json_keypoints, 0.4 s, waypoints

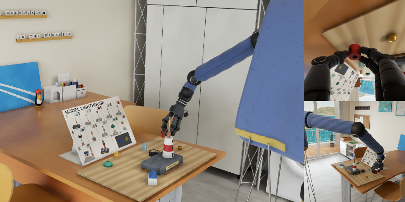R 895 -369 87, 17 46 -87, -94 34 0, 29, tips 0 -27 176, 15 25 178, -15 24 178. Base. Camera -432 1226 834, 65 -71 -26, -73 -68 4
{"arm": {"points": [875.4, -423.8, 191.2, 918.4, -376.8, 86.7, 872.5, -360.3, 86.6], "thumb": [0.0, -26.8, 175.6], "index": [15.2, 24.5, 177.6], "middle": [-15.2, 24.4, 177.6]}, "base": [0.0, 0.0, 0.000]}

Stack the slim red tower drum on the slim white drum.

{"arm": {"points": [818.8, -375.7, 264.3, 872.2, -344.5, 160.1, 847.8, -320.9, 160.2], "thumb": [0.0, -12.1, 170.9], "index": [15.2, 12.8, 174.0], "middle": [-15.2, 12.4, 173.7]}, "base": [0.0, 0.0, 0.001]}
